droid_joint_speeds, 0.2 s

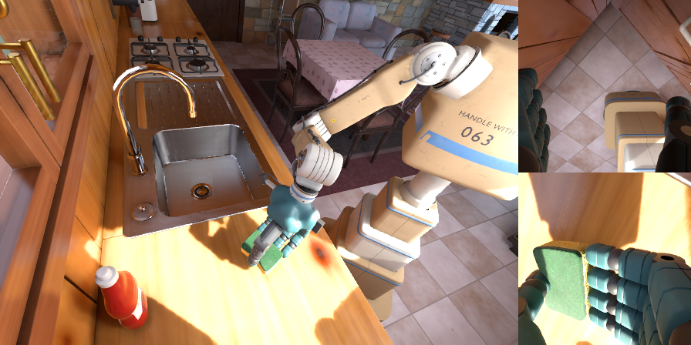R joints 17 41 104 36 -106 -149, 512 -434 225, 20 -10 -97, -92 31 -23, 47, tips 0 -83 179, 43 -10 167, 14 -10 167, -14 -10 167, -43 -10 167. L joints 50 13 58 15 -106 98, 653 241 202, 0 0 -100, 0 -100 0, 156, tips 0 97 180, 43 -93 183, 14 -93 183, -14 -93 183, -43 -93 183. Torso joints 557. Camera 842 -415 797, -67 -20 -71, -41 90 14

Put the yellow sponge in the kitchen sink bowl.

[-0.36, 0.64, 0.12, 0.61, 0.18, 0.28, 0.80, 0.000, 0.000, 0.000, 0.000, 0.000, 0.000, 0.000, 0.000, 0.000, 0.000, 0.000, 0.000, 0.000, 0.000, 0.000, 0.00, 0.00, -0.01, 0.00, 0.01, 0.00, 0.00, 0.000, 0.000, 0.000, 0.000, 0.000, 0.000, 0.000, 0.000, 0.000, 0.000, 0.000, 0.000, 0.000, 0.000, 0.000, 0.000]
